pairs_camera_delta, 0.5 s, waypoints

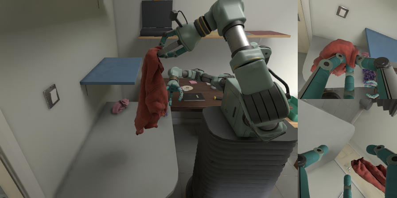R 151 8 1133, -14 85 -51, 7 -50 -86, 89, tips 0 -53 147, 45 26 147, -45 26 147. L 44 -164 623, -76 38 53, -31 -92 23, 6, tips 0 17 143, 9 2 147, -7 3 147. Base. Camera 1543, -2 -88 -48

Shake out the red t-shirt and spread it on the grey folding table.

R: position x=-2 y=+2 z=-3 rotation rx=+0.2 ry=+0.1 rz=+0.1 grip=+1 thumb thumb_x=+0 thumb_y=+0 thumb_z=+0 index index_x=+0 index_y=+0 index_z=+0 middle middle_x=+0 middle_y=+0 middle_z=+0 | L: position x=-3 y=-23 z=+0 rotation rx=-0.2 ry=+0.1 rz=-0.1 grip=+20 thumb thumb_x=+0 thumb_y=-15 thumb_z=-8 index index_x=-35 index_y=+13 index_z=-28 middle middle_x=+34 middle_y=+13 middle_z=-28 | base forward=+0 left=+0 turn_left=+0.0
